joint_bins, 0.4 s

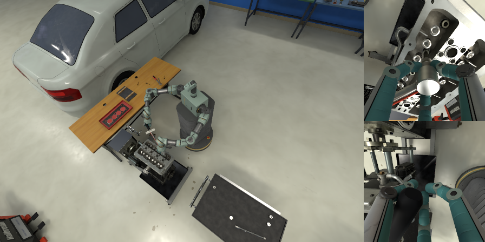R joints 91 40 -92 96 108 -95 -82, 587 -207 912, 25 3 -97, -95 21 -24, 12, tips 0 -22 150, 9 5 147, -8 4 146. L joints 91 27 -82 72 115 -112 -21, 650 196 961, 20 5 -98, 20 98 9, 15, tips 0 21 146, 11 -6 145, -13 -5 145. Torso joints 320. Base. Camera 697 809 2515, -25 -43 -87, -78 62 -9

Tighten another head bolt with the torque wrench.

135 132 113 180 121 124 213 0 128 134 125 128 128 128 128 128 128 125 129 133 129 128 124 96 45 128 128 128 129 129 128 128 127 128 128 128 128 128
